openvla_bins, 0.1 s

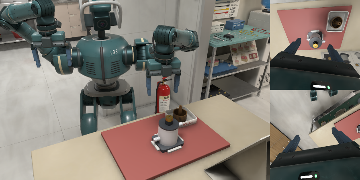R -319 -106 888, 1 87 49, 100 -5 8, 110. L 103 2 844, 2 88 48, 99 -9 14, 92. Base. Camera 642, -1 -87 -49

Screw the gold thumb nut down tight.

128 128 128 128 128 128 255 128 128 128 128 128 128 253 128 128 128
